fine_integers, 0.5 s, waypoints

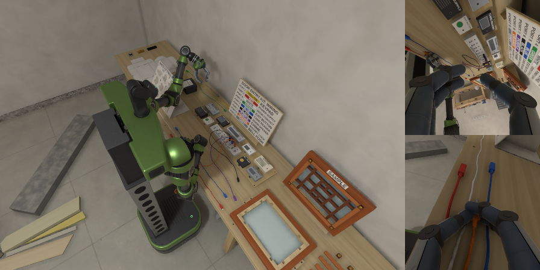R 292 212 17, 0 82 -57, 92 22 32, 0, tips 0 -6 143, 12 -2 143, -12 15 147. L 599 396 335, -9 -63 -77, 84 -46 28, 22, tips 0 20 145, 12 -19 146, -12 -19 147. Base. Camera -101 -710 1360, 33 52 -79, 85 -53 0
29203,21207,1744,-13338,-20048,-10496,0,0,-559,14282,1151,-190,14349,-1152,1511,14671,59930,39580,33494,22321,11870,-5322,2195,0,2002,14536,1151,-1873,14637,-1152,-1932,14662,0,0,0

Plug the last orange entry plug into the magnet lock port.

30369,19299,7744,-12439,-20747,-13085,84,0,144,14026,1151,-476,14268,-1152,335,14289,56008,31418,25494,22295,11874,-5380,2185,0,1948,14564,1151,-1825,14661,-1151,-1925,14667,65,-50,-3
